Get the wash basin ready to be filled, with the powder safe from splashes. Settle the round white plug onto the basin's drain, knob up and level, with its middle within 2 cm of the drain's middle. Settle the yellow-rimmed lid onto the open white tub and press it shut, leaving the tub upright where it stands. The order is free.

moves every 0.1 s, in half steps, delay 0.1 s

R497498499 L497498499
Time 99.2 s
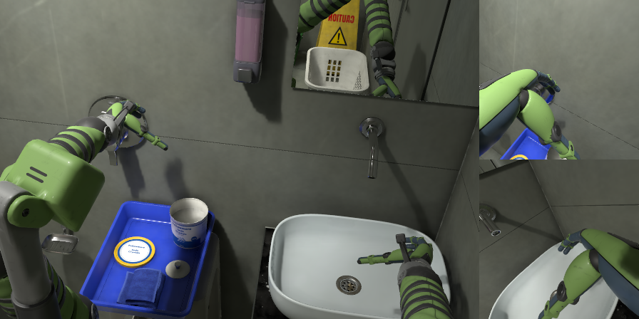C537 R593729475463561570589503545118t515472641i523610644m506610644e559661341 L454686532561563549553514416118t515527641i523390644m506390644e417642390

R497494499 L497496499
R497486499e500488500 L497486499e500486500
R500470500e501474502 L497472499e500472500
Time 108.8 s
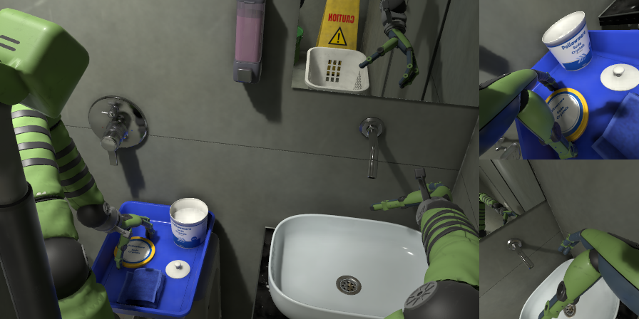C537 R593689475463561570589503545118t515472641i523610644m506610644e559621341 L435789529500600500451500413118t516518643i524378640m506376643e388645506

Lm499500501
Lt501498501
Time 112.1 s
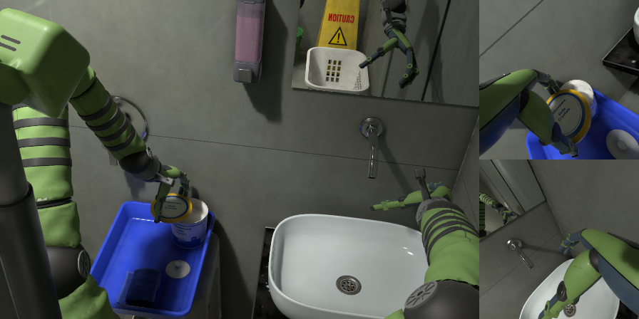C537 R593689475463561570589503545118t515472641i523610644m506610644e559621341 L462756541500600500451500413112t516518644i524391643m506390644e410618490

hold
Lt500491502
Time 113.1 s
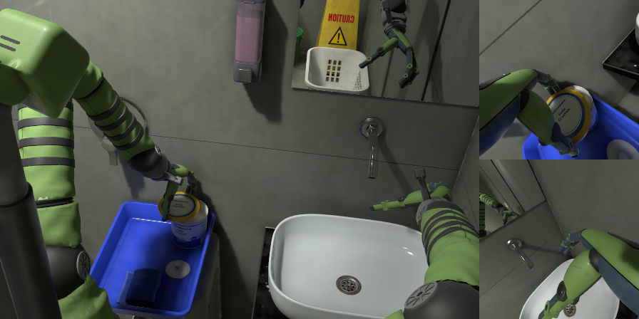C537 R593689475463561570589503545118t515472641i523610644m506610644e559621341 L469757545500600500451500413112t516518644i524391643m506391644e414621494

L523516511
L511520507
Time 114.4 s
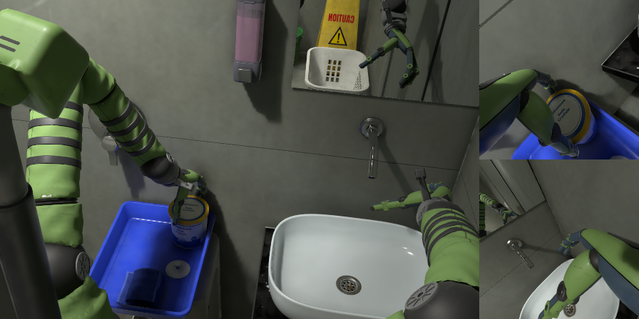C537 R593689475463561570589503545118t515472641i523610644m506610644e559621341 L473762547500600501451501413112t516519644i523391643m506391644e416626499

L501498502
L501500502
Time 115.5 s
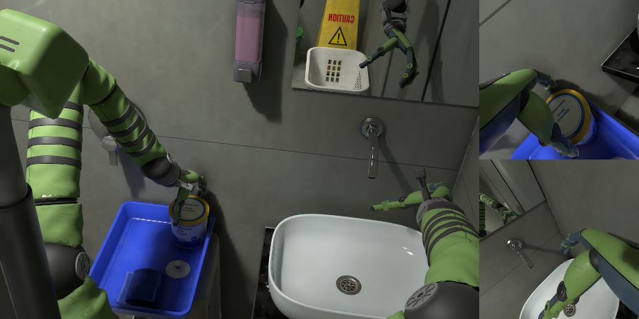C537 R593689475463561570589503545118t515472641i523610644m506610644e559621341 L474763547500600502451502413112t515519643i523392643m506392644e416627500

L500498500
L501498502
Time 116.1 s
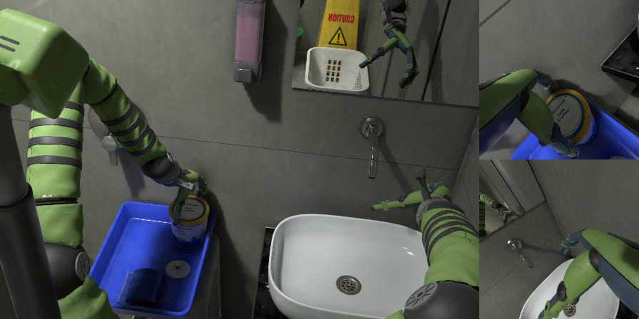C537 R593689475463561570589503545118t515472641i523610644m506610644e559621341 L474763547500600502451501413112t515519643i523392643m506392644e416626499

hold
hold
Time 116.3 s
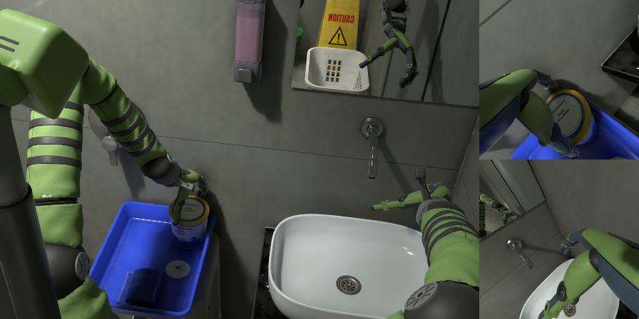C537 R593689475463561570589503545118t515472641i523610644m506610644e559621341 L474763547501600502451502413112t515520643i523392643m506392644e416627500

hold
L500502500
L499498498
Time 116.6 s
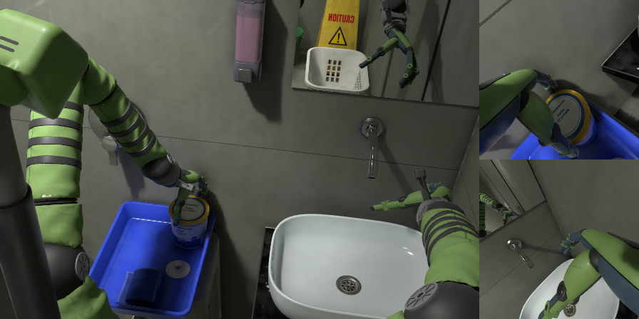C537 R593689475463561570589503545118t515472641i523610644m506610644e559621341 L474763547501600503451503413112t515520643i523392643m506392644e416627500

L500496500
L501498502
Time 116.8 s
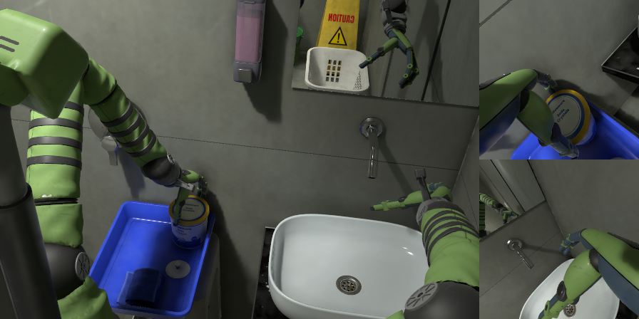C537 R593689475463561570589503545118t515472641i523610644m506610644e559621341 L474763547500600502451502413112t515519643i523392643m506392644e416626499

hold
L501500504
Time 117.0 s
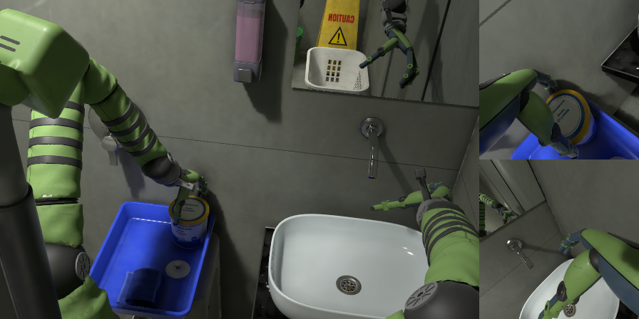C537 R593689475463561570589503545118t515472641i523610644m506610644e559621341 L474763547500600502451501413112t515519643i523392643m506392644e416626499

L501504504
L501508504
hold
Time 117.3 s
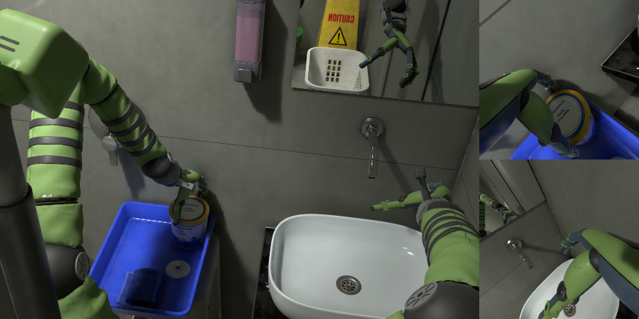C537 R593689475463561570589503545118t515472641i523610644m506610644e559621341 L474763547500600502451502413112t515520643i523392643m506393644e416627500

hold
hold
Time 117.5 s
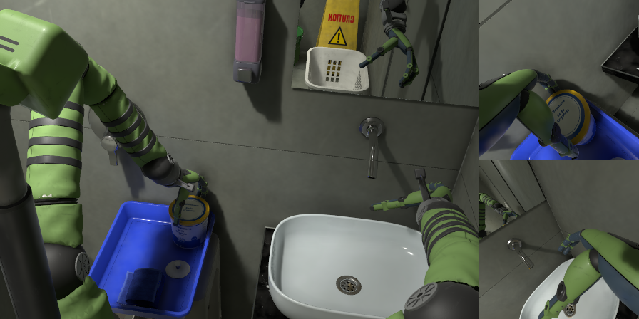C537 R593689475463561570589503545118t515472641i523610644m506610644e559621341 L474763547501600503451503413112t515520643i523393643m506393644e416627500

L499500496
L499492492
L498486488494496502500
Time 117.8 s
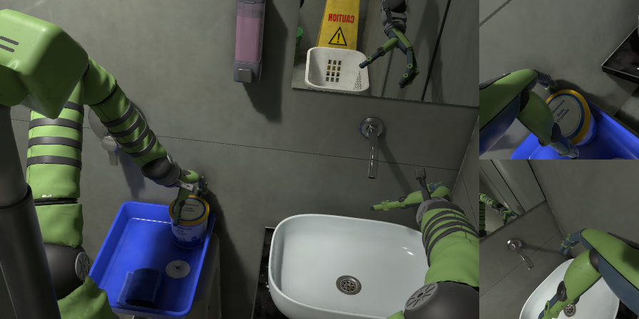C537 R594689475463561570589503545118t515472641i523610644m506610644e559621341 L474763547500600502451502413112t515519643i523392643m506392644e416626499

L498480484496488501500
L500476481498476501500
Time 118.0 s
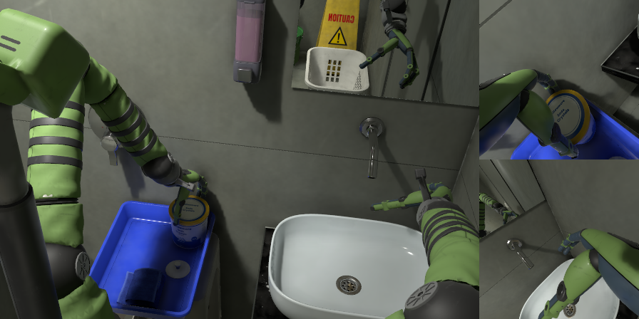C537 R593689476463561570589503545118t515472641i523610644m506610644e559621341 L474762546500600501453500412112t515519644i523392643m506391644e417625498

L501476480500466500500
L500482483500458500500
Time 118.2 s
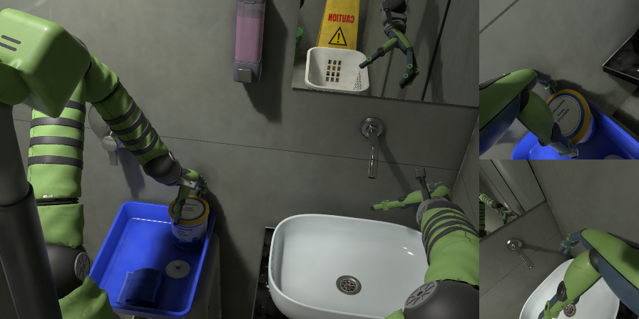C537 R593689475463561570589503545118t515472641i523610644m506610644e559621341 L474760544500600500459500409112t515519644i523392643m506391644e419623496

L500488483500454500500
L501492485500452500500e527498497
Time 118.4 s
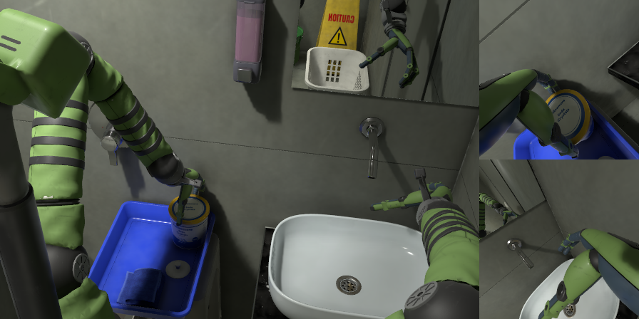C537 R593689475463561570589503545118t515472641i523610644m506610644e559621341 L474759543500600500471500404112t515519644i523392643m506391644e422621495

L501494485500452500500e526500501
L503494484500454500500e527502503
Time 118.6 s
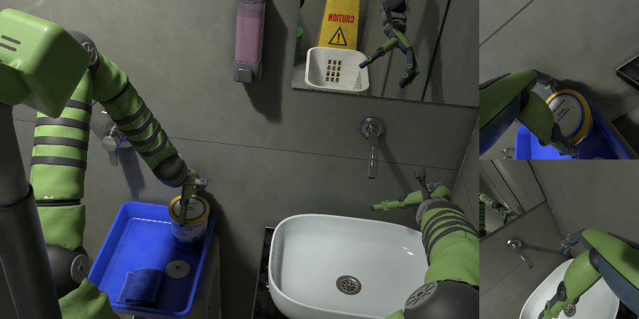C537 R593689475463561570589503545118t515472641i523610644m506610644e559621341 L475758542500600500486500401112t515518644i523392643m506391644e424621495

L503492484501454502500e529502503
L503494484501454502500
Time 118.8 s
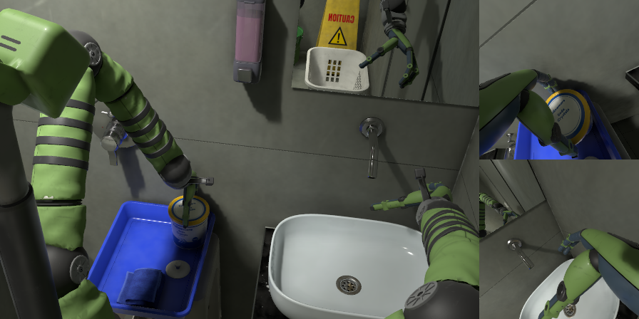C537 R593689475463561570589503545118t515472641i523610644m506610644e559621341 L475758541501600500500500400112t515518644i523392643m506391644e426621495

L503494484500454500500
L503494484500454500500
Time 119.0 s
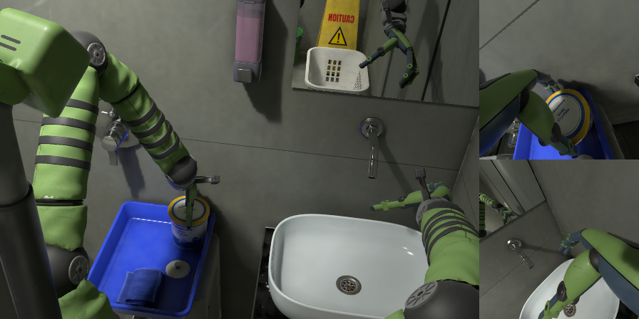C537 R593689475463561570589503545118t515472641i523610644m506610644e559621341 L475757539500600500517500402112t515518644i523392643m506391644e429622495

L503492484500452500500
L503494484498452501500
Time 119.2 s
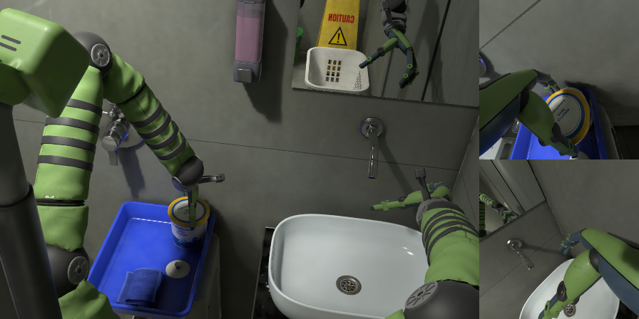C537 R593689475463561570589503545118t515472641i523610644m506610644e559621341 L476757538501600501532500405112t515518644i523392643m506391644e431622495

L503494484498454501500
L504494486501456502500
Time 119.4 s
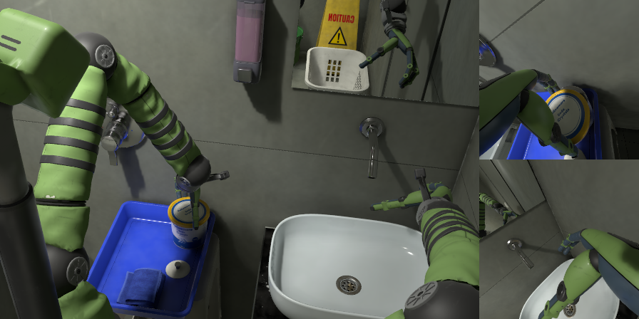C537 R593689475463561570589503545118t515472641i523610644m506610644e559621341 L476756537501600500542500409112t515518644i523392643m506391644e433623495

L502494487501458502500
L502494489501466502500
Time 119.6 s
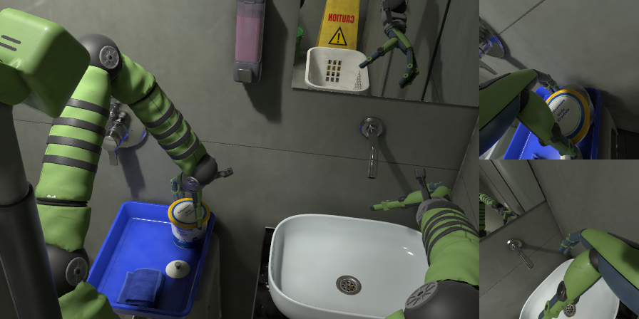C537 R593689475463561570589503545118t515472641i523610644m506610644e559621341 L476756536500600500554500416112t515518644i523392643m506391644e435624496

L499496492500476500500
hold
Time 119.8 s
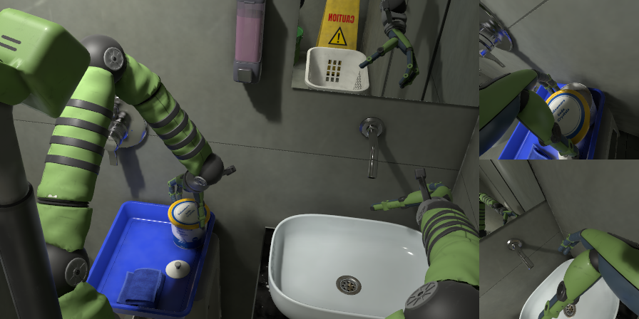C537 R593689475463561570589503545118t515472641i523610644m506610644e559621341 L476756535500600500562500422112t515518644i523392643m506391644e436624496

hold
hold
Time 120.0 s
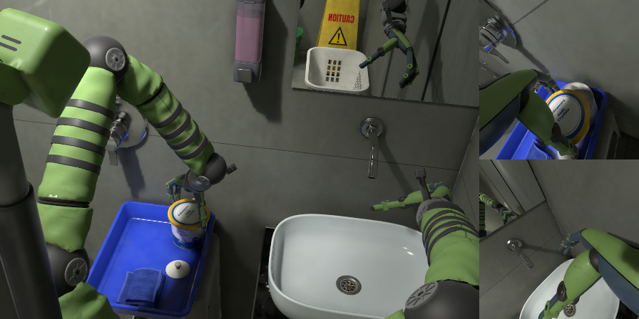C537 R593689475463561570589503545118t515472641i523610644m506610644e559621341 L476756535500600500565500424112t515518644i523392643m506391644e437624496

L500500506
L498502518498500501500
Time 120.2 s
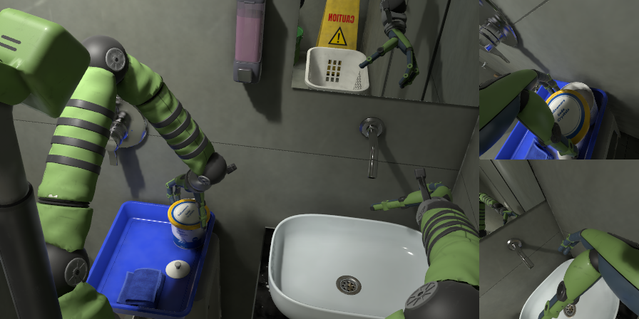C537 R593689475463561570589503545118t515472641i523610644m506610644e559621341 L476756535500600500565500424112t515518644i523392643m506391644e437624496

L496506536497500499500
L492508550
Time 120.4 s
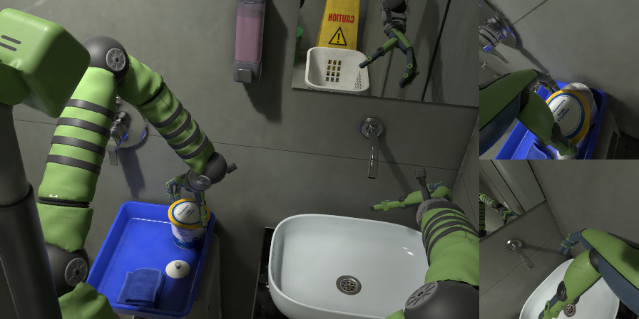C537 R593689475463561570589503545118t515472641i523610644m506610644e559621341 L476756537500600500565500424112t515518644i523392643m506391644e437625497

L493512551499500496500
L495512544
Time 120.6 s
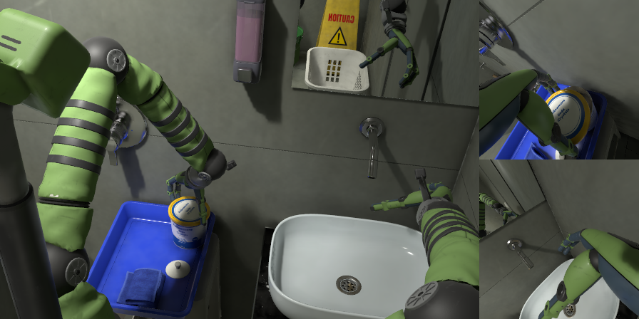C537 R593689475463561570589503545118t515472641i523610644m506610644e559621341 L476757541501600499565499424112t515518644i523392643m506391644e436627498

L497516529
L496520514
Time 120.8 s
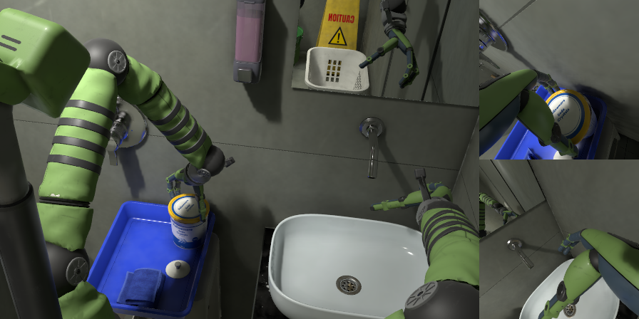C537 R593689475463561570589503545118t515472641i523610644m506610644e559621341 L475758545501600499565498424112t515518644i523392643m506391644e436628500

L499522503
L499520498
